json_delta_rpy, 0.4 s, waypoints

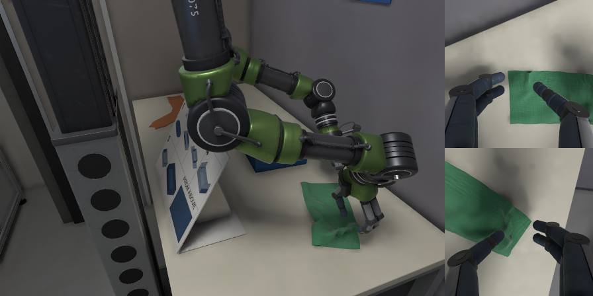R 450 -266 79, 13 -5 -99, 21 -97 8, 44, tips 0 -31 145, 12 30 147, -12 29 147. L 545 -74 83, 33 -16 -93, -45 -89 0, 44, tips 0 31 146, 12 -30 147, -12 -30 147. Base. Camera 0 -667 625, 23 81 -53, 95 -30 -4

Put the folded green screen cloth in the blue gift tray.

{"right": {"position": {"x": 0.2, "y": -0.2, "z": 5.6}, "rotation": {"roll": -0.1, "pitch": -0.1, "yaw": 0.0}, "thumb": {"thumb_x": 0.0, "thumb_y": -0.6, "thumb_z": 0.2}, "index": {"index_x": 0.0, "index_y": 0.1, "index_z": -0.3}, "middle": {"middle_x": 0.0, "middle_y": 0.4, "middle_z": 0.1}}, "left": {"position": {"x": -0.1, "y": 0.8, "z": 6.9}, "rotation": {"roll": 0.2, "pitch": 0.2, "yaw": 0.0}, "thumb": {"thumb_x": 0.0, "thumb_y": -0.1, "thumb_z": 0.0}, "index": {"index_x": 0.0, "index_y": -0.1, "index_z": -0.1}, "middle": {"middle_x": 0.0, "middle_y": -1.0, "middle_z": 0.2}}, "base": {"forward": 0.0, "left": 0.4, "turn_left": 0.0}}
